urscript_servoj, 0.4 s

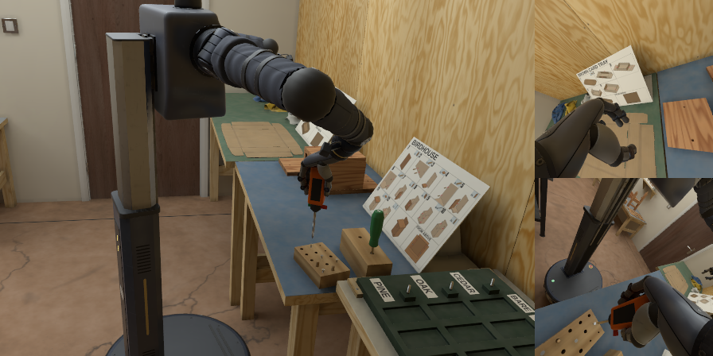R joints 52 88 -81 121 115 -60 -96, 293 -310 218, 5 2 -100, -37 93 0, 33, tips -4 20 122, 22 64 124, 6 72 125, -12 77 122, -28 68 109. L joints 76 66 -84 89 60 -59 46, 601 433 286, -6 0 -100, -96 -27 6, 40, tips 15 -19 124, 24 -74 125, 7 -75 126, -10 -40 66, -22 -39 59. Torso joints 859. Base. Camera -340 -1243 723, 43 81 -39, 89 -44 6
servoj([0.9069, 1.5413, -1.4065, 2.1052, 2.0023, -1.0516, -1.6784]) # right
rq_move(167) # right
set_thumb([-0.004, 0.020, 0.122]) # right
set_index([0.022, 0.064, 0.124]) # right
set_middle([0.006, 0.072, 0.125]) # right
set_ring([-0.012, 0.077, 0.122]) # right
set_little([-0.028, 0.068, 0.109]) # right
servoj([1.3304, 1.1576, -1.4659, 1.5508, 1.0502, -1.0246, 0.8110]) # left
rq_move(150) # left
set_thumb([0.015, -0.019, 0.124]) # left
set_index([0.024, -0.074, 0.125]) # left
set_middle([0.007, -0.075, 0.126]) # left
set_ring([-0.010, -0.040, 0.066]) # left
set_little([-0.022, -0.039, 0.059]) # left
set_torso([0.859])
set_base([0.000, 0.000, 0.0000])

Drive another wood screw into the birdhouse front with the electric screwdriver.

servoj([0.9011, 1.5314, -1.4088, 2.0992, 1.9962, -1.0436, -1.6781]) # right
rq_move(206) # right
set_thumb([0.003, 0.056, 0.111]) # right
set_index([0.020, 0.049, 0.119]) # right
set_middle([0.004, 0.061, 0.122]) # right
set_ring([-0.011, 0.072, 0.121]) # right
set_ring([-0.010, -0.041, 0.066]) # left
set_base([0.000, 0.000, -0.0003])
